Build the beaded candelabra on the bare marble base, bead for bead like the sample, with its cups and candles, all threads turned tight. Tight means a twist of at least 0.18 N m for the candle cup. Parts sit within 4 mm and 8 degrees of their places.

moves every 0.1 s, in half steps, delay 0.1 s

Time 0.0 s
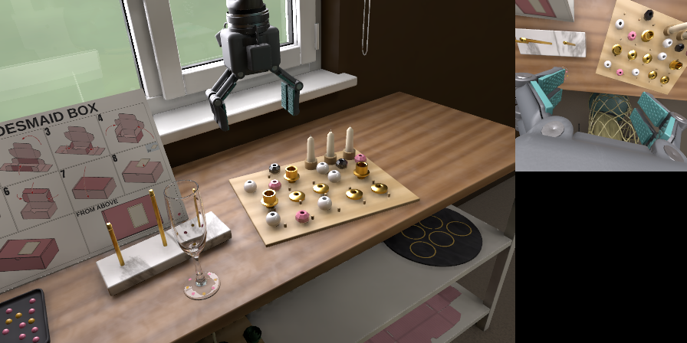C531 R491566408500600500594500534112e603486445

hold
R502500502
B500500502
R503500503 B500500504
R503500503500502500500 B500500505
R505500505 B500500507
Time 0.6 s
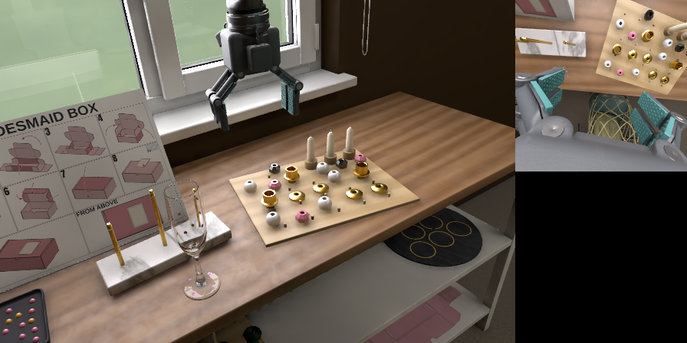C531 R491566408500600500594500535112e603486445

R508500507500502500500 B500500509
R510500508500502500500 B500500511
R511500512500504500500 B500500512
R514498515500504500500 B500500513
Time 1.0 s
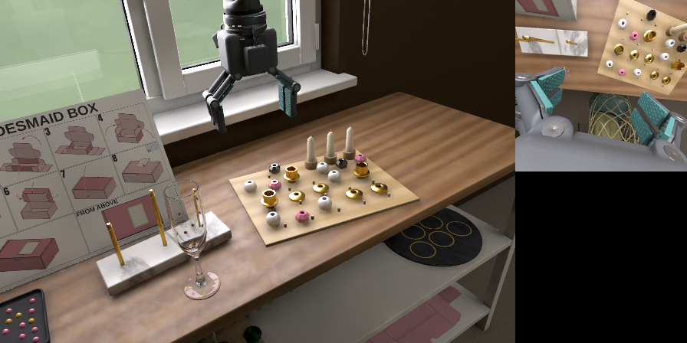C531 R490566407500600500593500536112e601486446

R518498519500504500500 B500500514
R521500520500506500500 B500500516
R521500522500506500500 B500500518
R522500524500506500500 B500500519
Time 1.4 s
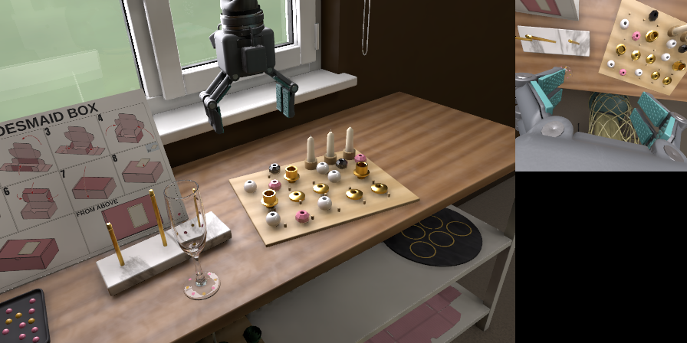C531 R489566406499600500593500536112e599485448

R524500527500506500500 B500500519
R527500529500506498500 B500500520
R529500531500508498500 B500500522
R529500531500508500500 B500500522
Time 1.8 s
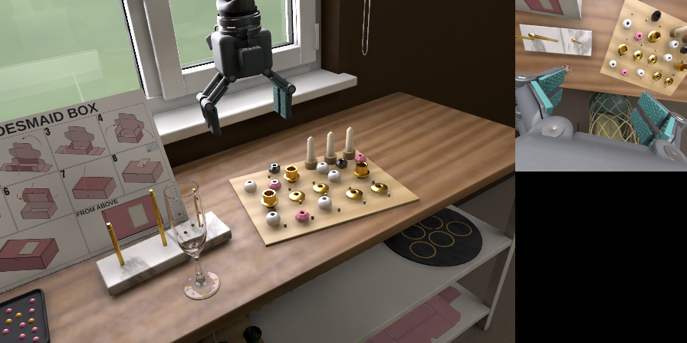C531 R488566405500600500593500537112e597485450

R530500532500508500500 B500500522
R532498534500508500500 B500500523
R532498536502508500500 B500500524
R532500534502510500500 B500500525
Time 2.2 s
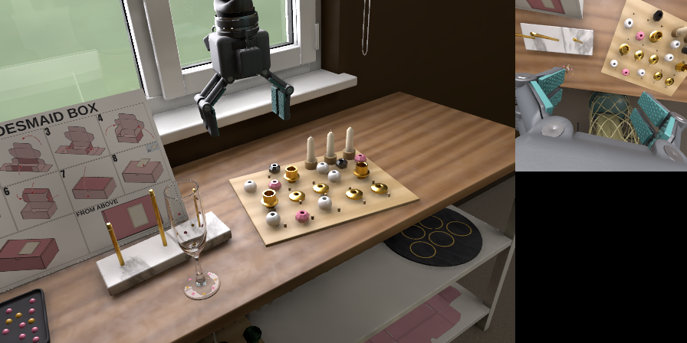C531 R487566404499600500592501538112e593484453

R534500536500510500500 B500500524
R537500537500508498500 B500500524
R537500539500510498500 B500500524
R533500538500510500500 B500500524
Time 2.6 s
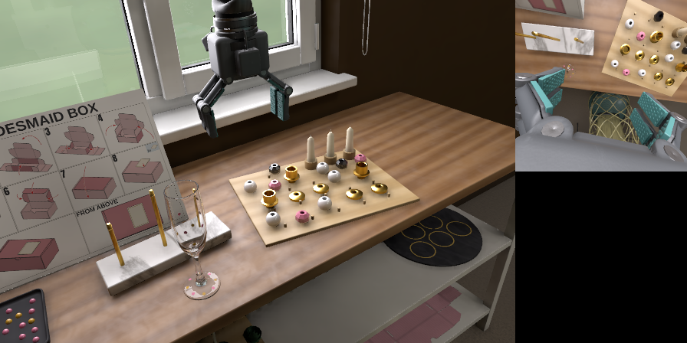C531 R487566403500600500592500539112e592484456

R533498538500508500500 B500500524
R535498537500508500500 B500500523
R535500537500510500500 B500500522
R535500537500510500500 B500500522
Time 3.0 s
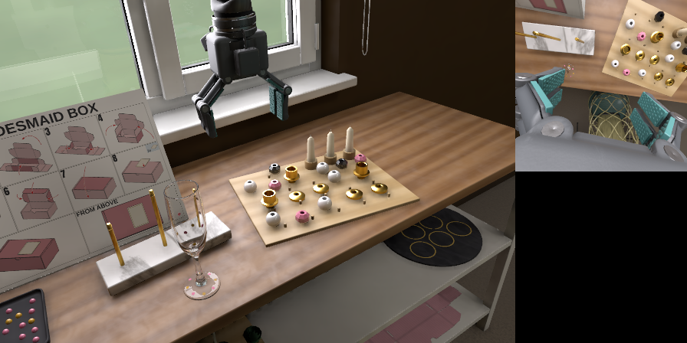C531 R487566403499600500592501539112e590484460

R532500536500508498500 B500500521
R530500534502508498500 B500500520
R530500532502508500500 B500500518
R529498531500508500500 B500500517
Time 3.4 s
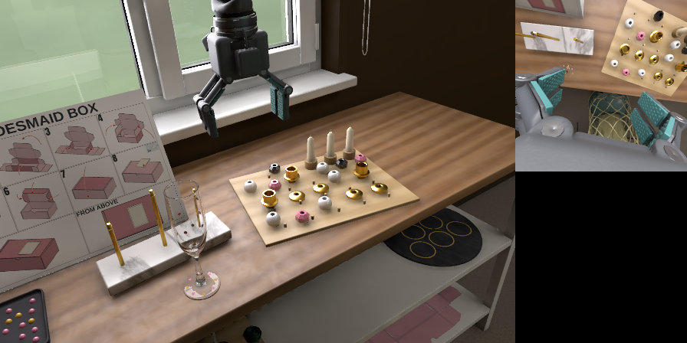C531 R487566404500600501592500538112e589484462

R529498529500508500500 B500500517
R524500527500508500500 B500500515
R524500524500506500500 B500500514
R524500524500506500500 B500500512
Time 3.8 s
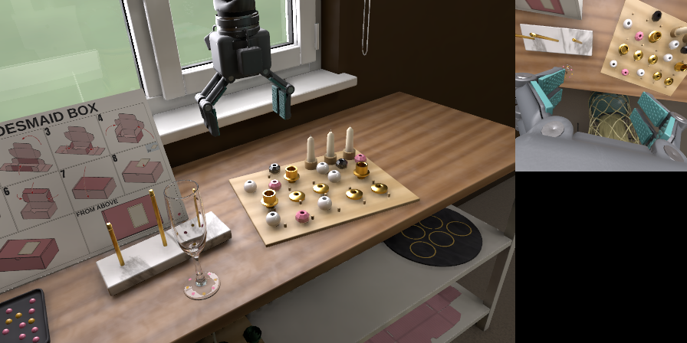C531 R488566404499600500593500537112e589484464

R521500522 B500500511
R516500519500504498500 B500500509
R514500515500504498500 B500500507
R513500514500504500500 B500500506
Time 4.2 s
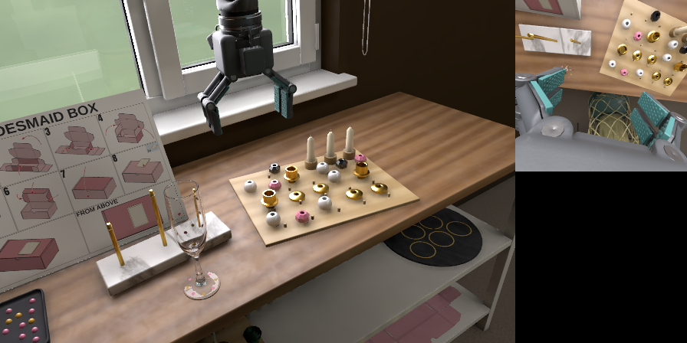C531 R489566405500600500593500537112e589484466

R513498512500504500500 B500500504
R510498510 B500500502
R506500507502502500500
R505500505
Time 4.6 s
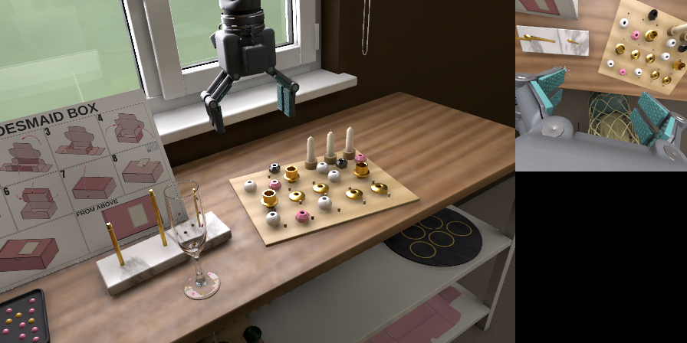C531 R490566406500600500593500536112e591484467

R505500503500502500500
hold
hold
hold
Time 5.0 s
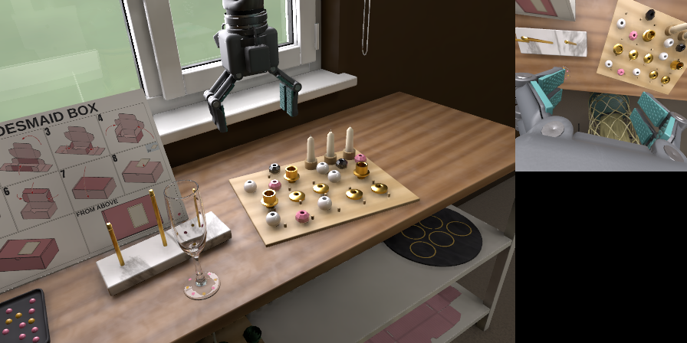C531 R491566407500600500594500535112e592484467

R509512512
R521524530500500500460
R533538550500498500460
R540546561500498500460
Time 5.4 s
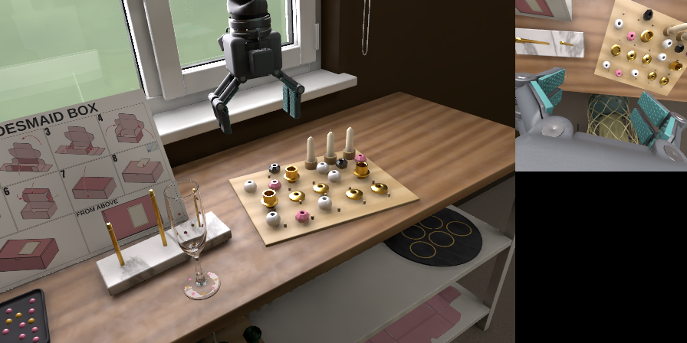C531 R494570412500600500594500535109e597487470

R545554566500498500460
R545554568500498500466
R543552566500498498500
R537546557500498500500
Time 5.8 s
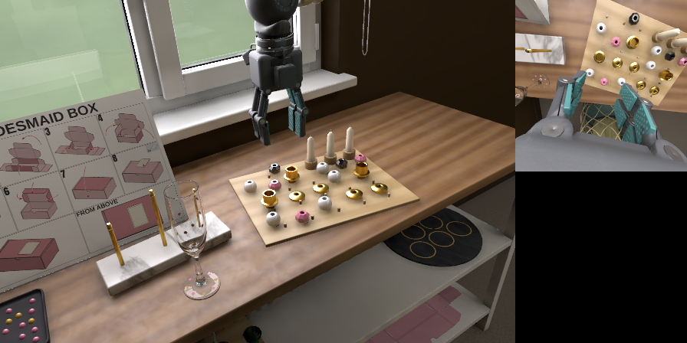C531 R503582427500600500593500536044e611495475

R528536543502498500500
R520522528
R509510514
R503502503500500500500
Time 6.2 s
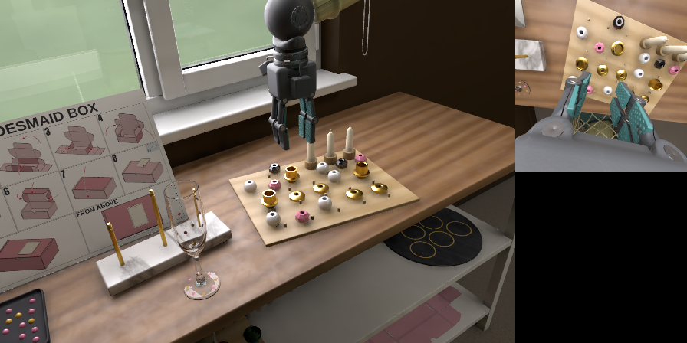C531 R509589435500600500593500538045e617498477

hold
hold
hold
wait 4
R498518498e495514503
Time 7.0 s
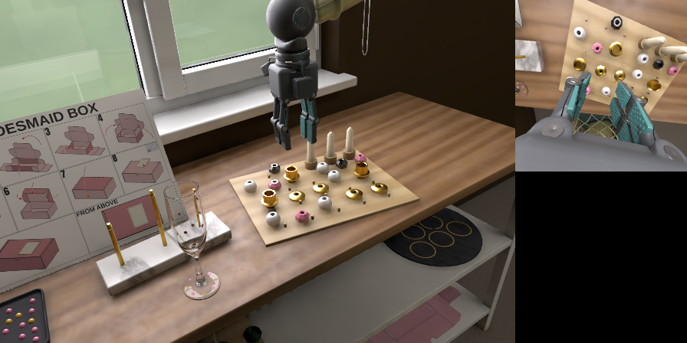C531 R509589436500600500593500538045e617498477

R498538498e493522506
R498562498e485530505
R498576500
R500578500
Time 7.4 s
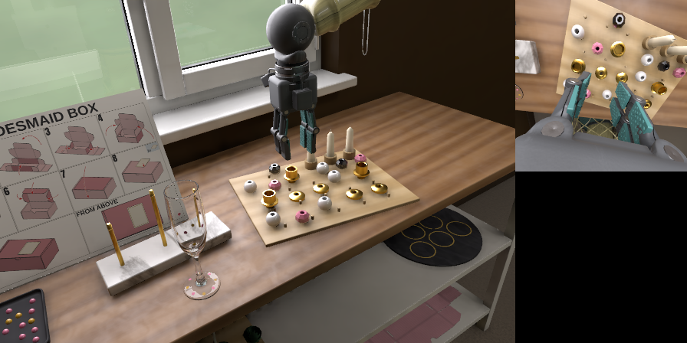C531 R509599435500600500593500538045e614505478

R500572500
R500554498
R500536498
R500518500
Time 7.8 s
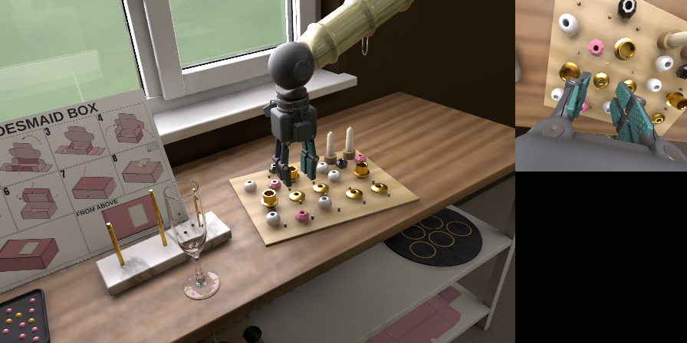C531 R508612436500600500593500538045e611509478

hold
hold
R500498498
hold
hold
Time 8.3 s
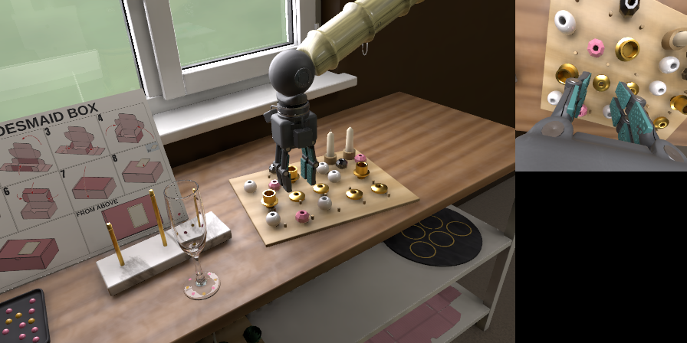C531 R508614436500600500593500538045e610510478

hold
R500522500
R500544500
R500546500
R500536500e492524502
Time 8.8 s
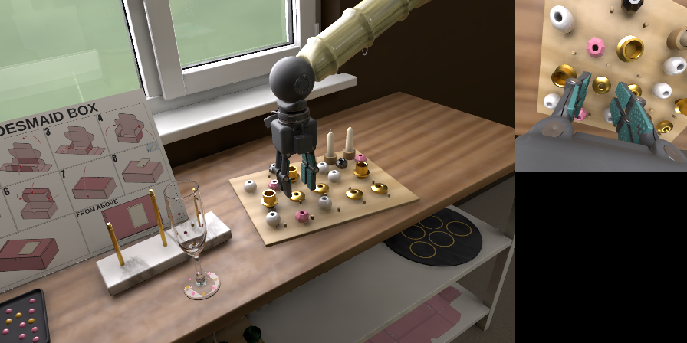C531 R508620436500600500593500538045e608513479

R500518498
R500506498
hold
R502500500500500500475
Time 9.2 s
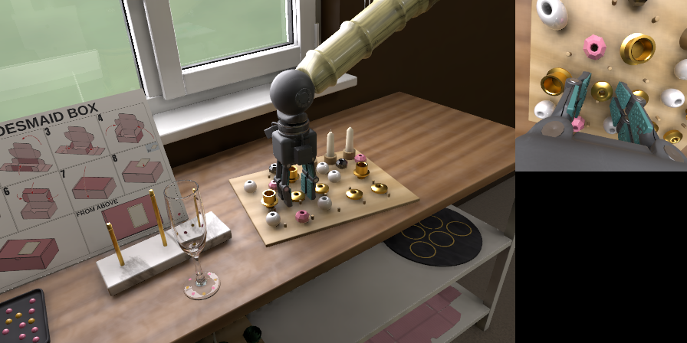C531 R508624436500600500593500538045e608515479

hold
hold
hold
hold
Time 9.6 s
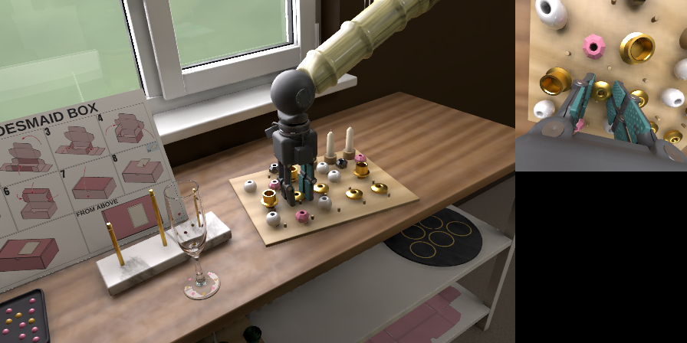C531 R508624436500600500593500538031e608515479

hold
R498478500
R498452498
R495428495
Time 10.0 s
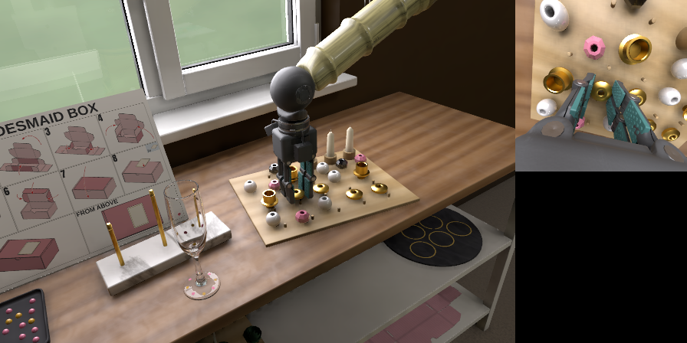C531 R508621436500600500593500538031e609514479

R488416490500498500500
R467416481500496500500
R449426470500494498500e458466487
R432440460502494498500e433476482
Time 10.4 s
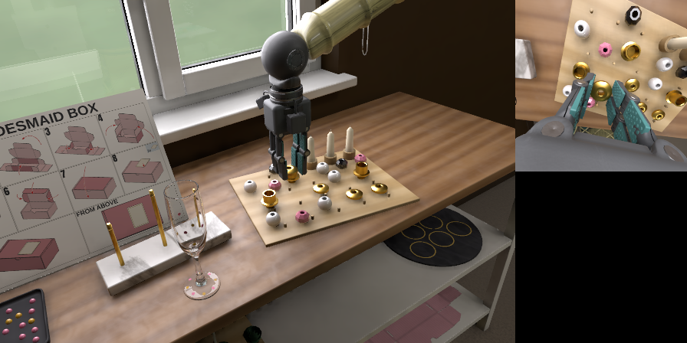C531 R504603433499600500592501539031e609506477

R422452453500494500500e424478478
R418458450500494500500e416480473
R416458451500492502500e416482469
R416462451500492502500
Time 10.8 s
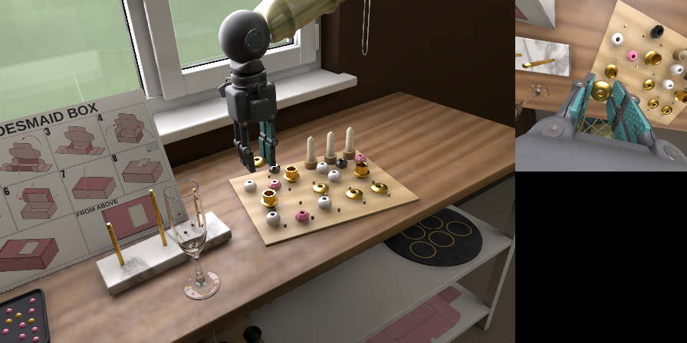C531 R487592423501600500590499544031e592501473

R415466449500494502500
R415470449500494500500
R413474447500494500500
R411476448500494502500
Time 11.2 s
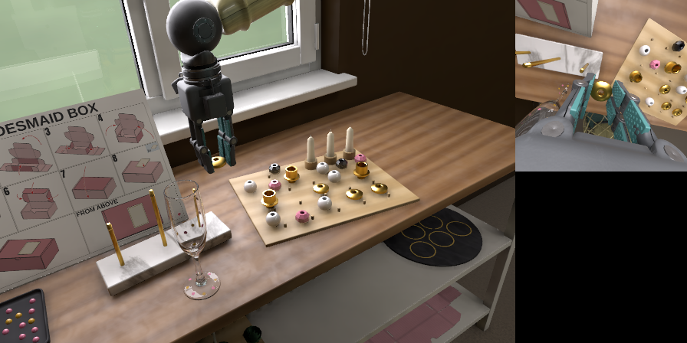C531 R465584410501600500587499549031e569497462

R413480447500494502500
R413484447500494502500
R413488447500494502500
R413492447500494502500
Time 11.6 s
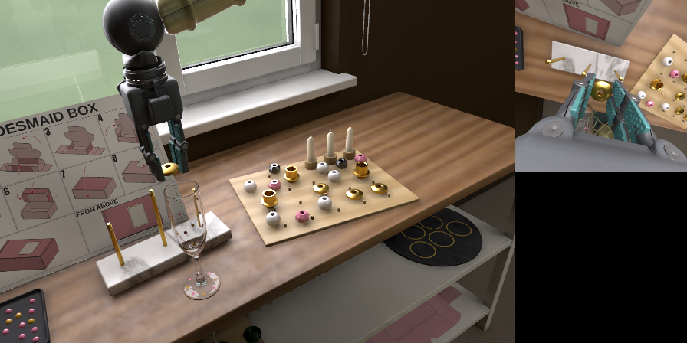C531 R446581399501600500585499553031e551497450

R411494448500494502500
R415502449500496502500
R427510456500498502500
R449516470
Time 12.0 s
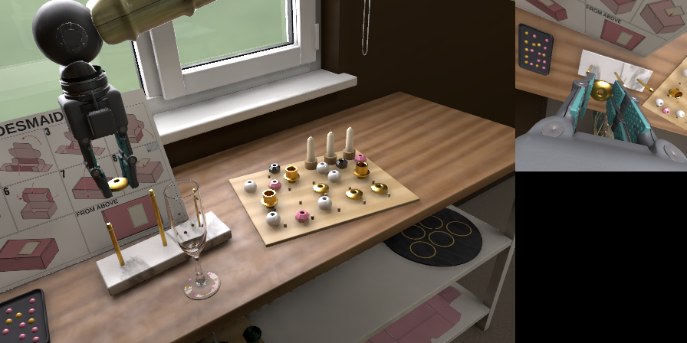C531 R428581388501600500583499556031e535501437

R472520484
R489516494
hold
hold
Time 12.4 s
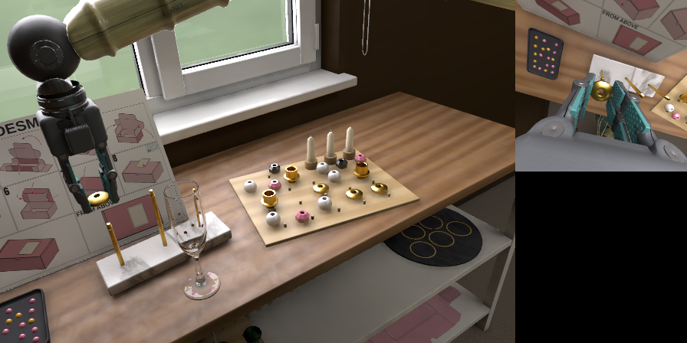C531 R424584386500600500583500556031e531503434

R502498500
hold
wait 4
R502500502
hold
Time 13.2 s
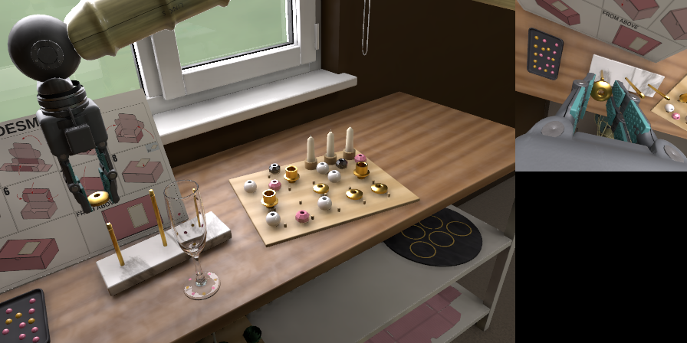C531 R424584386500600500583500556031e532503434

R500500500
hold
hold
R500512500
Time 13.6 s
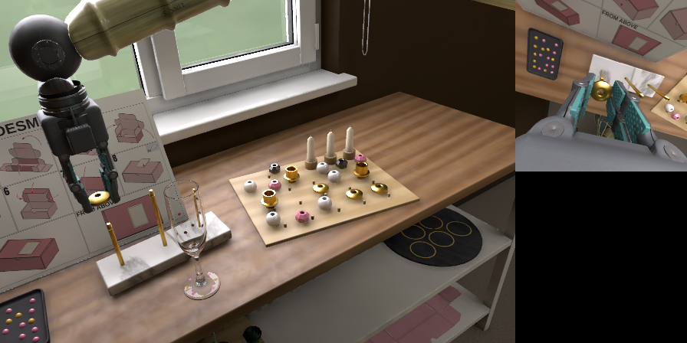C531 R424584386500600500583500556031e532503434

R502526502
R502538502500498500500
R500542502
R500536500
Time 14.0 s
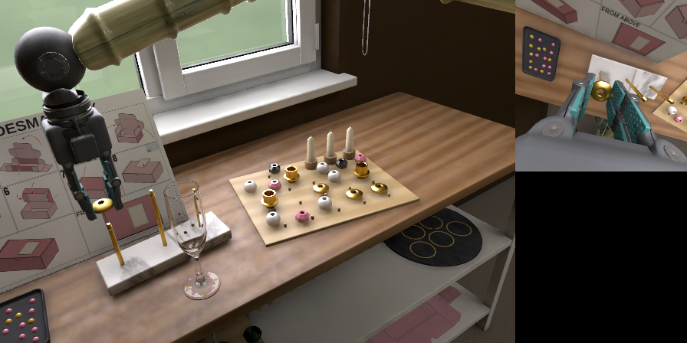C531 R424589386500600500583500556031e531506434

R500524500
R502510500
hold
R500500500
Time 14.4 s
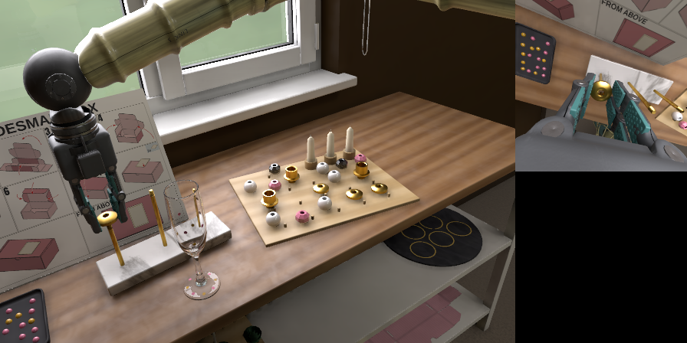C531 R424595387500600500583500556031e531509435

hold
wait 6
R500502498
R500506498
R500510498
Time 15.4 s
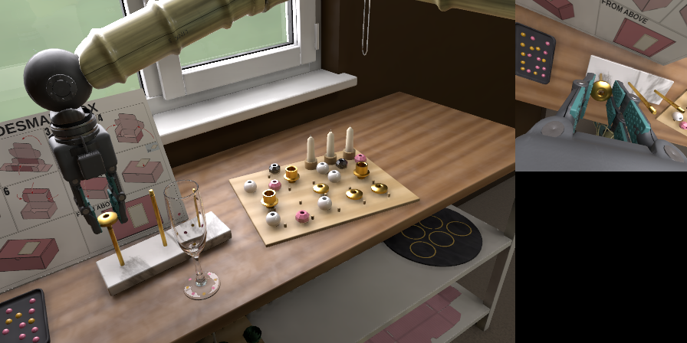C531 R424595386500600500583500556031e530509434

R500510500
R502510500
hold
R500502500
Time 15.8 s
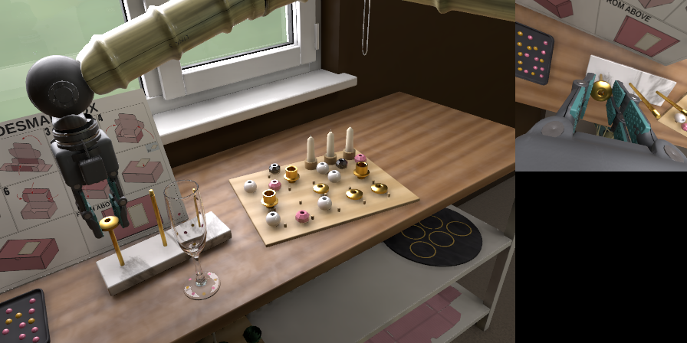C531 R424597386500600500583500556031e530510434

hold
hold
R500526500
R500554500
R500570500
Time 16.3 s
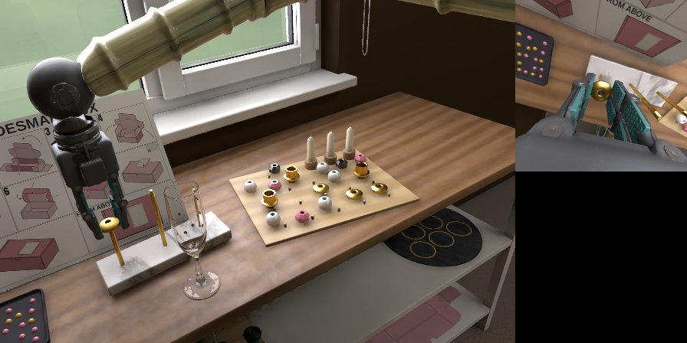C531 R424600386500600500583500556031e530512434

R500568500
R502554498
R502536500500500500514
R502520500
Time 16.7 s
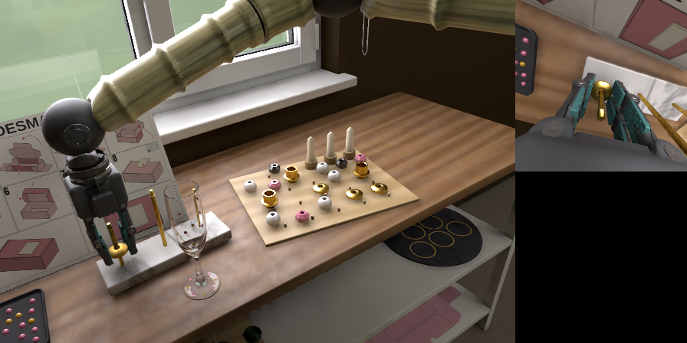C531 R424614386500600500583500556031e528520434

hold
R500498500
hold
hold
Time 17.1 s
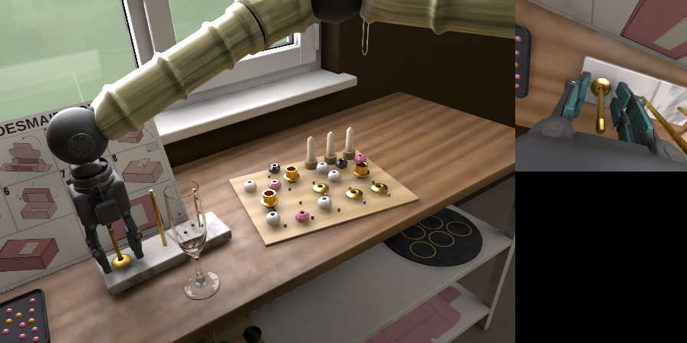C531 R424616386500600500583500556045e528521434

hold
R500478500
R500452500
R500424498
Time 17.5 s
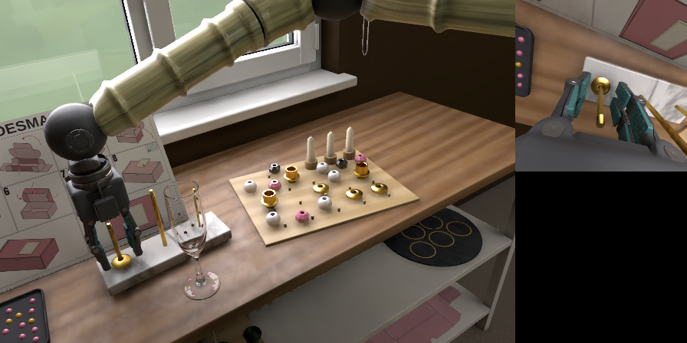C531 R424613387500600500583500556045e528520434

R502410500
R503404505500502500500
R511408512500504500500
R526426527
